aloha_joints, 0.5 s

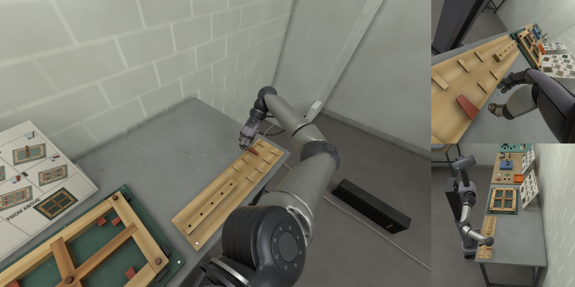R joints 125 110 63 72 -68 -108 -112, 241 -527 67, 1 1 -100, 13 99 1, 31, tips 13 18 104, 20 61 105, 6 61 106, -9 34 56. Torso joints 776. Base. Head -56 48. Camera 93 -69 589, 37 -55 -74, -83 -56 0
[2.174, 1.918, 1.099, 1.251, -1.185, -1.886, -1.955, 0.38, 0.013, 0.018, 0.104, 0.020, 0.061, 0.105, 0.006, 0.061, 0.106, -0.009, 0.034, 0.056, 0.776, 0.000, 0.000, 0.000, -0.981, 0.839]

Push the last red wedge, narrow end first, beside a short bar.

[2.162, 1.893, 1.053, 1.094, -1.180, -1.843, -2.027, 0.38, 0.013, 0.018, 0.104, 0.020, 0.061, 0.105, 0.006, 0.061, 0.106, -0.009, 0.034, 0.055, 0.776, 0.000, 0.000, 0.000, -0.981, 0.839]
